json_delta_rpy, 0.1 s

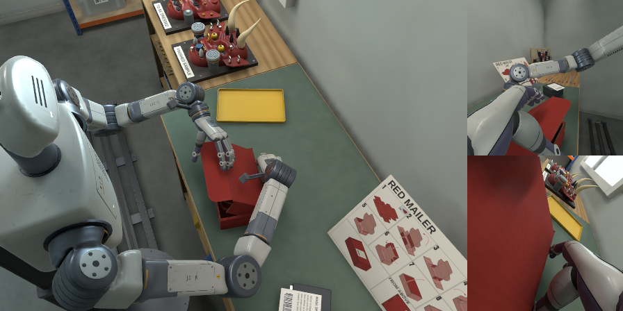R 584 44 55, 0 0 -100, 23 97 0, 96, tips 15 -12 123, 23 106 124, 6 106 125, -10 40 66, -21 39 60. L 409 80 204, -35 -62 -71, -59 73 -35, 96, tips 15 12 123, 21 -106 124, 4 -107 126, -12 -107 122, -28 -105 102. Camera 254 -497 1181, 20 50 -84, 93 -37 0

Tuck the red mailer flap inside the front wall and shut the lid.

{"left": {"position": {"x": 3.0, "y": 0.6, "z": -2.5}, "rotation": {"roll": 0.8, "pitch": 0.8, "yaw": 1.4}, "grip": 0.99}}
